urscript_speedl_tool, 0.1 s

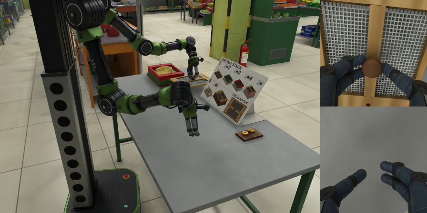R 144 595 914, 26 97 3, -23 9 -97, 22, tips 0 -20 146, 12 19 146, -12 19 147. L 225 648 1693, 1 100 0, 42 0 -91, 22, tips 0 19 144, 12 -21 146, -12 -19 145. Base. Camera 746, -1 46 89, 100 1 0

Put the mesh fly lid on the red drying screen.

speedl(in_tool([0.000, 0.000, 0.000, 0.00, 0.00, 0.00]), a=5) # right
rq_move(209) # right
set_thumb([0.000, 0.000, 0.000]) # right
set_index([0.000, 0.000, 0.000]) # right
set_middle([0.000, 0.000, 0.000]) # right
speedl(in_tool([-0.029, -0.072, -0.175, 0.00, 0.02, -0.44]), a=5) # left
rq_move(241) # left
set_thumb([0.000, -0.011, -0.010]) # left
set_index([0.000, 0.011, -0.010]) # left
set_middle([0.000, 0.010, -0.010]) # left
set_base([0.000, 0.000, 0.00])
